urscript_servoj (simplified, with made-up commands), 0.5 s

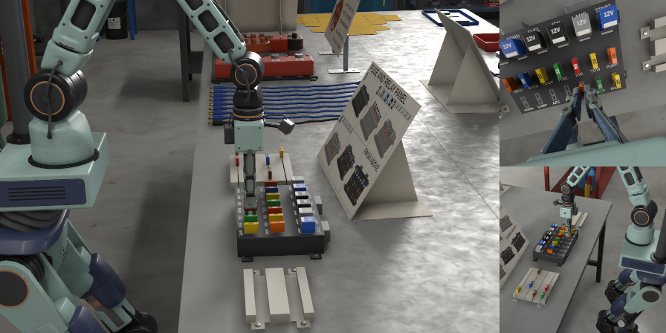R joints 9 24 1 122 -1 35 -7, 428 -55 890, -1 0 -100, 0 -100 0, 8. Torso joints 351. Base. Camera 387 -1618 1558, 2 93 -36, 100 -4 -3
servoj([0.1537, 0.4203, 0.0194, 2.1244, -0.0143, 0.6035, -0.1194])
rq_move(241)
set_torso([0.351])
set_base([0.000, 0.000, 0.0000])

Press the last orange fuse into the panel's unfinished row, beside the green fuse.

servoj([0.1524, 0.4755, 0.0174, 2.1290, -0.0161, 0.5438, -0.1188])
rq_move(255)
